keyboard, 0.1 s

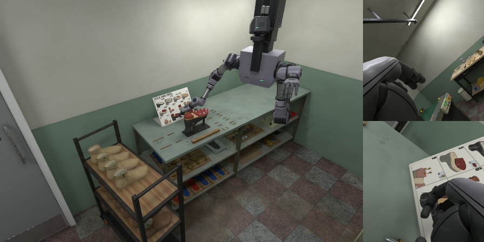R -19 1182 1925, -16 98 11, -99 -15 -8, 16, tips 15 25 108, 23 68 110, 5 43 74, -11 40 66, -27 38 59. L 536 559 1061, -23 75 -62, 47 64 60, 96, tips 15 12 123, 26 -105 124, 5 -106 125, -16 -106 122, -40 -102 103. Base. Camera 1232, -2 54 84, 100 3 0

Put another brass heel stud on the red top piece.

R> d2 f10 e1
